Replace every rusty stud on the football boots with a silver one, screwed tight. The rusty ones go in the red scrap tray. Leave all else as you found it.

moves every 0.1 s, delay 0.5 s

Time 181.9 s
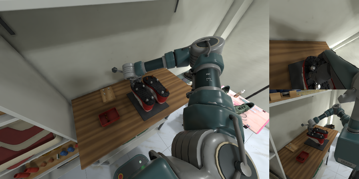C549 R501624368500600500532500595015t515526624i515568625m507544574r490541566l479540559e568544329 E470549

R499499498501506500500t500501500i500498500
R499500498501509500500t501513496i502486495m500500499r500500499l500500499
R499500498500517500500t503527489i505474488m500500497r500500497l500500497
R499499498500526500500t505535483i507466481
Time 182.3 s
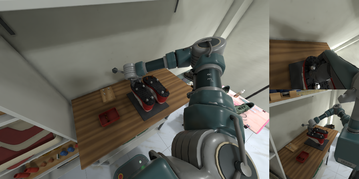C549 R501624368500600500528500596007t515531624i515562626m507544574r490541566l479540559e569545328 E470549

R499499498500538500500m500500497r500500497l501501498
R499499498500548500500t505534483i507466481m500500497r500500497l501501498
R499498498500553500500m500500497l501501498
R499498499500553500500m500500497r500500497l500500498e465509508
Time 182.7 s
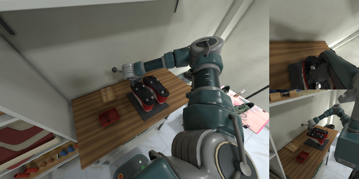C549 R501624368500600500537500593004t514533624i516559626m507544573r490541565l479540558e567545329 E470549

R499499498500553500500e468508506
R498498498500553500500t507534483m500500497r500501497l500500498e469501504
R498498499500553500500
R499498499500553500500m500500497r500501498l500501498e480504502
